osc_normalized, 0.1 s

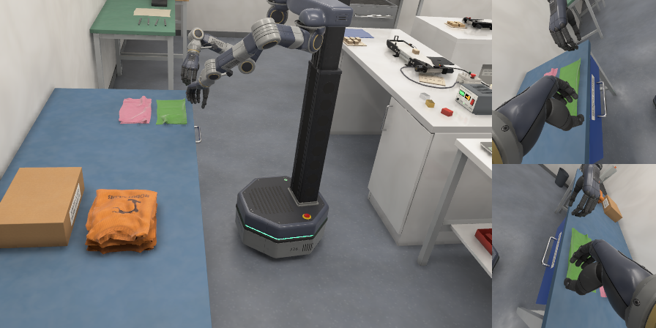R 505 -155 903, 3 5 -100, 33 94 6, 35, tips 15 22 124, 21 72 125, 4 72 125, -13 72 122, -28 74 109. L 509 90 902, 2 -5 -100, -34 94 -6, 36, tips 15 -21 125, 21 -72 125, 4 -72 125, -13 -73 122, -28 -74 109. Base. Camera 819 1939 1727, -24 -82 -52, -97 24 7

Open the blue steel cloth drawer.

[0.000, 0.000, 0.000, 0.000, 0.000, 0.000, 0.25, 0.000, 0.000, 0.000, 0.000, 0.000, 0.000, 0.000, 0.000, 0.000, 0.000, 0.000, 0.000, 0.000, 0.000, 0.000, -0.002, 0.002, 0.001, 0.000, 0.000, 0.000, 0.25, 0.000, 0.000, 0.000, 0.000, 0.000, 0.000, 0.000, 0.000, 0.000, 0.000, 0.000, 0.000, 0.000, 0.000, 0.000, -0.139, -0.011, 0.012]
